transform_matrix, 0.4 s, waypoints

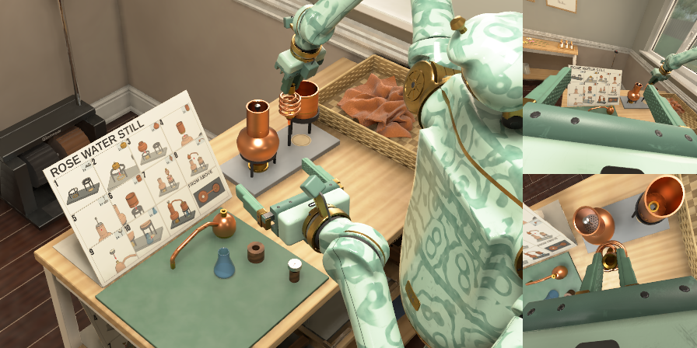R 205 -649 296, 15 -30 -94, -90 -44 0, 21. L 396 -43 544, 30 -95 -7, -95 -31 2, 110. Base. Camera 627 830 1319, -18 -74 -65, -97 23 0
right matrix: 0.409 -0.900 0.149 0.205 -0.847 -0.436 -0.304 -0.649 0.339 -0.002 -0.941 0.296; gripper: 0.021
left matrix: 0.038 -0.952 0.304 0.396 -0.062 -0.306 -0.950 -0.043 0.997 0.017 -0.070 0.544; gripper: 0.110
base: 0.000 0.000 0.000

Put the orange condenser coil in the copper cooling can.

right matrix: 0.382 -0.914 0.135 0.131 -0.860 -0.405 -0.309 -0.785 0.337 0.001 -0.941 0.314; gripper: 0.000
left matrix: 0.038 -0.952 0.305 0.396 -0.062 -0.307 -0.950 -0.043 0.997 0.017 -0.071 0.544
